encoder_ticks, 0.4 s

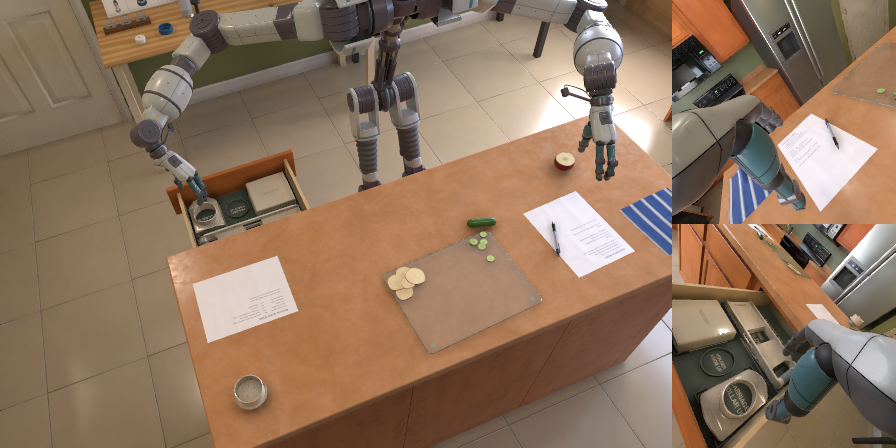R joints 119 130 -117 83 -58 67 91, 142 -837 200, 8 -1 -100, 85 52 6, 93, tips 22 1 153, 30 115 154, 6 115 155. L joints 61 67 -47 112 58 -56 28, 699 345 378, 17 -5 -98, -95 25 -18, 119, tips 21 14 152, 30 -130 153, 6 -130 155. Torso joints 549. Base. Camera 1552 -776 1681, -58 19 -79, 37 93 -5
3398,3531,722,2997,1386,2809,3084,93,22,1,153,30,115,154,6,115,155,2739,2815,1512,3320,2710,1408,2361,119,21,14,152,30,-130,153,6,-130,155,549,0,0,2048

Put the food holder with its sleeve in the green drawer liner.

3397,3530,723,2998,1387,2810,3085,93,21,1,153,30,115,154,6,115,155,2739,2815,1511,3320,2711,1407,2360,119,21,14,152,30,-130,153,5,-130,155,549,68,-56,2050
